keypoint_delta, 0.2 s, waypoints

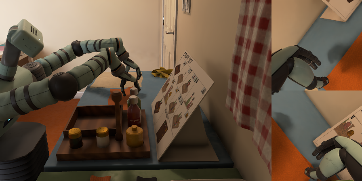R -39 409 986, -6 100 0, 98 6 16, 31, tips 13 17 104, 18 60 105, 3 61 105. L -28 409 1194, -7 100 1, -99 -7 15, 30, tips 13 -18 104, 18 -60 105, 3 -60 105. Base. Camera 482, -1 37 93, 100 2 0

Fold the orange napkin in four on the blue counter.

R489491503513503497504499501t500499500i500500500m500501500 L493492498515502501505498497t500500500i500499500m500500500 B500500500
